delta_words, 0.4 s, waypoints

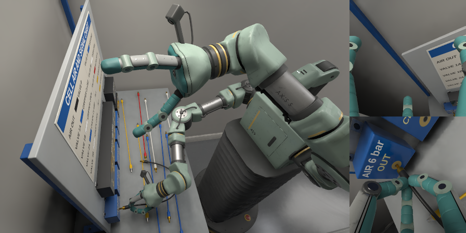R -110 802 223, -75 63 -20, 60 78 17, 2, tips 0 -7 144, 10 4 146, -9 3 146. L -69 197 235, -92 17 -34, -35 0 94, 142, tips 0 82 147, 71 -41 147, -71 -41 147. Base. Camera 1732, 6 74 67, 100 -8 0

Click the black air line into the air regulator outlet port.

R left 3 near 1 tipaway 0 close 2t500502499i493498497m507498497 L away 1 tipaway 0 B500500500
